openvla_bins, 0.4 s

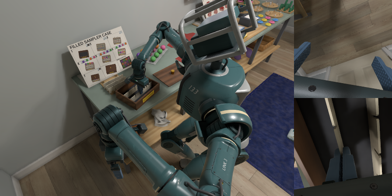R -42 -40 1172, 4 71 71, -77 -43 47, 2. L -90 201 615, 4 70 71, 6 71 -70, 110. Base. Camera 842, -4 -70 -71

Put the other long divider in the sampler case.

128 129 129 128 128 128 51 128 128 128 128 128 128 255 128 128 128
